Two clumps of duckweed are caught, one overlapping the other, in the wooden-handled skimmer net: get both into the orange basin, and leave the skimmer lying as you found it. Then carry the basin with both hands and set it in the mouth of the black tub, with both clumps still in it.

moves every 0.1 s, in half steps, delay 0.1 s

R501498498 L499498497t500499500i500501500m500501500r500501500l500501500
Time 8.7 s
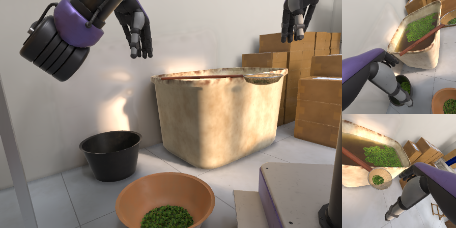C515 R640486516500600500520500598168t526481716i537682718m507683719r478684713l451681680e754415466 L469495512500600500481500402168t526518716i537318718m507317719r478316713l451319680e434492386

L504498500t500491501i500509501m500509500r500509500l500506504
L508500505t500488501i500514501m500512500r500512500l500508504
L517504514501500498500t500484501i500514500m500512500r500512500
L526508522502498497500t500487500i500511500m500512500r500512500
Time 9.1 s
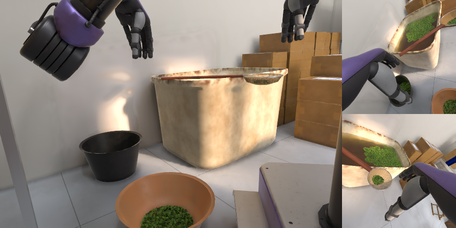C515 R640486516500600500520500598168t526481716i537682718m507683719r478684713l451681680e754415466 L471495514500600500481500402149t527506718i537332720m507329719r478328713l451327684e434492388

L538510529503498495500t500487500i500512500m500512500r500512500
L545512537506498494500t500487500i500513500m500512500r500512500l500502501
L550512540507498493500t500486500i500512500m500512500r500512500
L552512541507498493500t500488500i500512500m500512500r500512500
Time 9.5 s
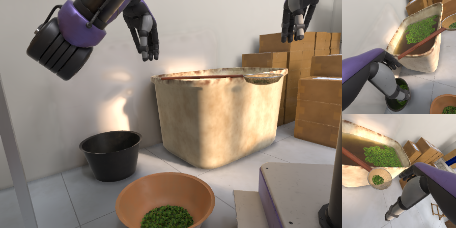C515 R640486516500600500520500598168t526481716i537682718m507683719r478684713l451681680e754415466 L480499521503600501483501402117t527489718i537348719m507344719r478343713l451329685e434493394

L552512541507500493500t500490500i500512500m500512500r500512500l501504502
L550514540510498492500t500491500i500512500m500512500r500512500l501511505
L550514540511498490500t500491500i500512500m500512500r500512500l501509504
L553514539511498490500t500491500i500505500m500512500r500511500
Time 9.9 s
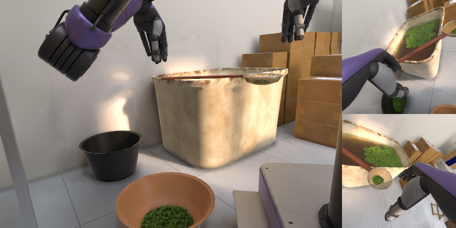C515 R640486516500600500520500598168t526481716i537682718m507683719r478684713l451681680e754415466 L491502530507600503484504401089t527476718i537363719m507359719r478359713l452338689e437495401

L552512541511498490500t500493500i500504500m500505500r500505500l500509502e538530534
L553512539508498491500t500499500i500502500m500504500r500504500l500511502e541532536
L553512539509498489500t500499500l500512501e540532533
L553512539509496489500t500501500m500501500l500514500e543532530
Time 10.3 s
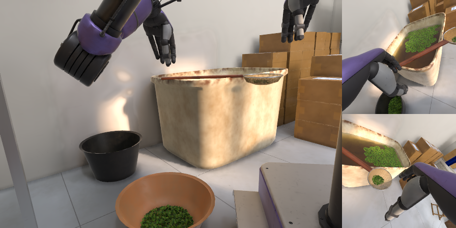C515 R640486516500600500520500598168t526482716i537682718m507683719r478684713l451681680e754415466 L503505540513599507485508401079t527471718i537367719m507366719r478365713l452350691e443499408

L552514538509496489500t500493499i500504499m500502499l500512500
L553512539511498490500t500499500i500501500m500501500l500503500
L552512538511498490500t500494500i500503500m500502500l500503500
L554512538510496488500t500502501i500498501m500499501
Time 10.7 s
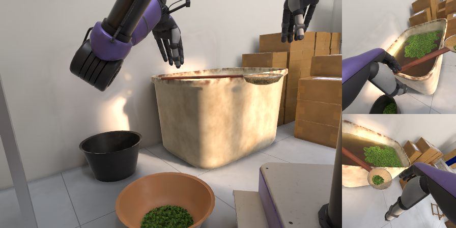C515 R640486516500600500520500598168t526481716i537682718m507683719r478684713l451681680e754415466 L514508549518598511488513402074t527468717i536369719m507368719r478366713l452360691e451504414

L554514538510496488500i500498500m500499500
L555514536510496488500
L558510532510498488500t500501500
L557510530509498489500
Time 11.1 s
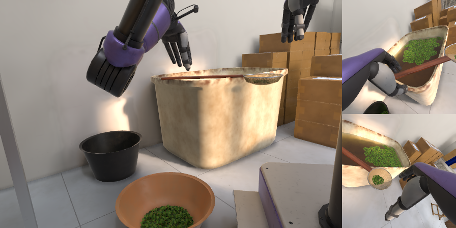C515 R640486516500600500520500598168t526481716i537682718m507683719r478684713l451681680e754415466 L527511557526595515491518402076t526469718i537367719m507367719r478366713l452363691e460510417

L557506525507498493500
L560502517504502498500
L562496511498506503500
L560492510492510512500
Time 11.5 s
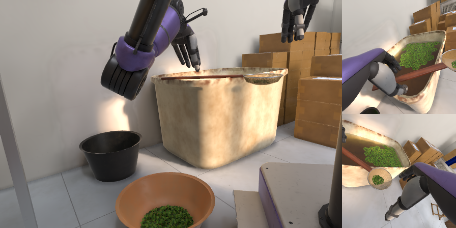C515 R640486516500600500520500598168t526481716i537682718m507683719r478684713l451681680e754415466 L539513561527595515490519402076t526469718i537367719m507367719r478366713l452363691e467512424

L559492512488512518500
L560496517484512521500
L556498524485512519500
L552500526490510515500
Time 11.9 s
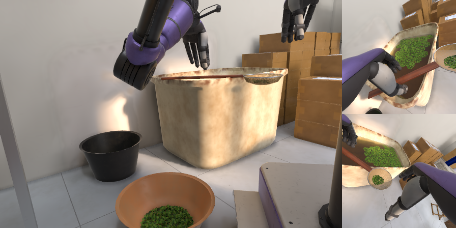C515 R640486516500600500520500598168t526481716i537682718m507683719r478684713l451681680e754415466 L551513564512599502480504402076t526469718i537367719m507367719r478366713l452363691e473505446

L539498521495508508500
L526498512498506503500
L513498506
hold
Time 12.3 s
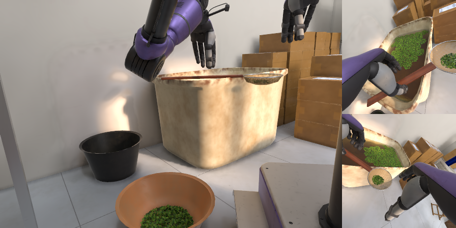C515 R640486516500600500520500598168t526481716i537682718m507683719r478684713l451681680e754415466 L557513568506600497476499403076t526469718i537367719m507367719r478366713l452363691e479502455

hold
hold
hold
L501498498500500500500
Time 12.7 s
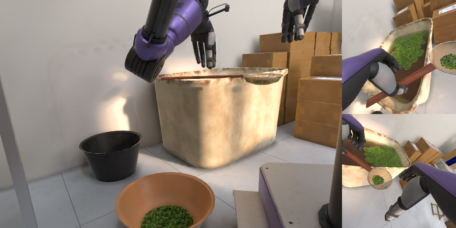C515 R640486516500600500520500598168t526481716i537682718m507683719r478684713l451681680e754415466 L557513568508600498476500403076t526469718i537367719m507367719r478366713l452363691e478503454

L499496497
L499496497
hold
hold
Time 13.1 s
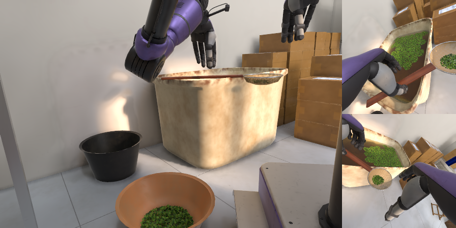C515 R640486516500600500520500598168t526481716i537682718m507683719r478684713l451681680e754415466 L557513567507600498476500403076t526469718i537367719m507367719r478366713l452363691e478503454

L501506498t500494500i500505500m500505500r500505500l500504500
L499516497
L499532497r500505500l500504500
L498542499t500496500i500505500m500505500r500505500l500504500
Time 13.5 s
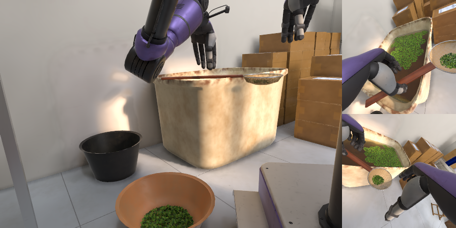C515 R640486516500600500520500598168t526481716i537682718m507683719r478684713l451681680e754415466 L557517567507600498476500403066t527464718i536371719m507372719r478371713l452366691e478504453

L499548497t500496500r500505500l500504500
L499548497t500496500i500504500m500505500r500505500l500504500
L499536497t500495500i500504500m500505500r500505500l500504500
L498522499t500495499i500504500r500505500l500504500
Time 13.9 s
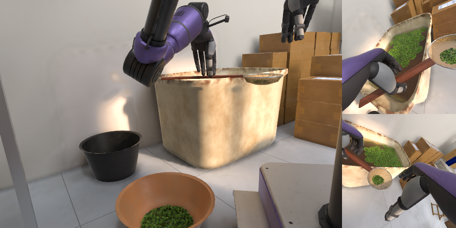C515 R640486516500600500520500598168t526481716i537682718m507683719r478684713l451681680e754415466 L557527567507600497476499403056t527459718i536376719m507377719r478377713l452371691e478507448

Lt500495499i500504500m500505500r500505500l500505500
Lt499496500i500504500m500505500r500505500l500505500
Li500504500r500505500l500505500
L499498497t500497500i500504500m500505500r500505500l500505500
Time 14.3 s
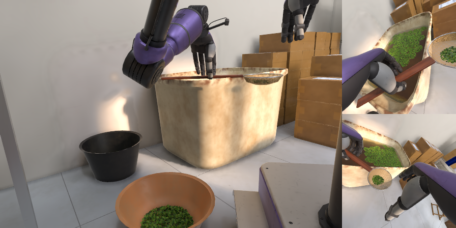C515 R640486516500600500520500598168t526481716i537682718m507683719r478684713l451681680e754415466 L557528567507600498476500403045t526454718i536382719m507383719r478383713l452378691e478507447

Lt500496500i500504500m500504500r500505500l500505500
Lt500495500i500504500m500505500r500505500l500505500
Li500504500m500505500r500505500l500506500
Lt500501500i500504500m499500500r499500500l500506500
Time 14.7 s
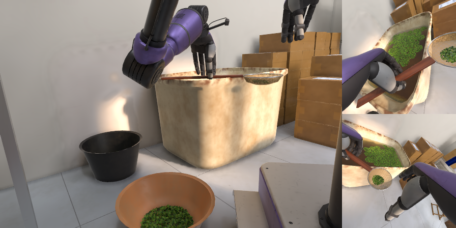C515 R640486516500600500520500598168t526481716i537682718m507683719r478684713l451681680e754415466 L557528567507600498476500403038t526451718i536387719m507388719r478389713l452384691e478507447

Li500505500m500499500r500499500l500506500
Lt500497499i501500500m500501500r500501500
Lt501486497i500504499m500504499r500502499
Lt502475494i500509497m500507498r500503499
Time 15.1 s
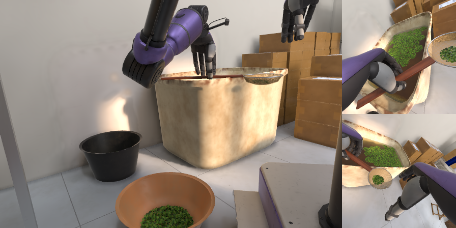C515 R640486516500600500520500598168t526481716i537682718m507683719r478684713l451681680e754415466 L557528567507600498476500403037t526451718i537388719m507388719r478389713l451390691e478507447

Lt503469491i499514496m500509497r500504499
hold
Lt502471492i499516496
Li499516495m501509497r501504499
